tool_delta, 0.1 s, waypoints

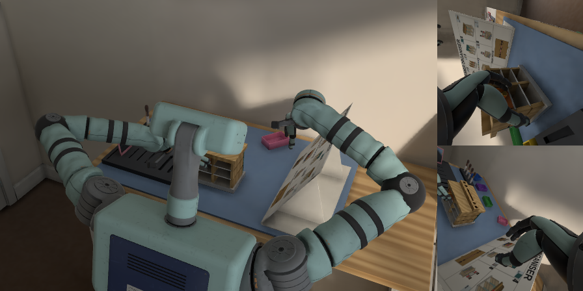R 214 718 1054, 0 100 9, 0 -9 100, 40, tips 13 13 105, 18 66 106, 3 66 105. L -65 915 1193, 16 80 57, -96 0 27, 68, tips 13 1 104, 18 -79 105, 3 -80 105. Base. Camera 1799, 1 58 82, 100 -2 0

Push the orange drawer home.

R501500500500501501501t500500500m500500500 L503499499500500501501t500500500i500500500m500500500 B500500500
